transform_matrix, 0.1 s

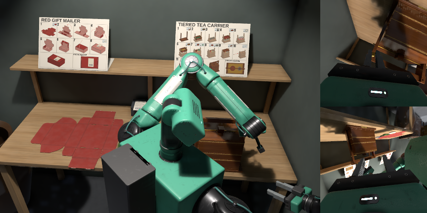R 425 -230 987, 0 96 -28, -100 -1 -2, 55. L 568 9 1061, 63 40 -66, -70 66 -27, 12. Base. Camera -415 -506 1868, 54 64 -55, 77 -64 1
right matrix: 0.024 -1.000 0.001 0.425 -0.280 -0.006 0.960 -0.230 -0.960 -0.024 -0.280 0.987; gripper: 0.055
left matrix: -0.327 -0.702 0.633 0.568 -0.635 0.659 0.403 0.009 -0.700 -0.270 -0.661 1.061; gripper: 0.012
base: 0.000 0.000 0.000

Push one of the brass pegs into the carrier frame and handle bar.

left matrix: -0.327 -0.702 0.633 0.571 -0.635 0.659 0.403 0.012 -0.700 -0.270 -0.661 1.061; gripper: 0.007
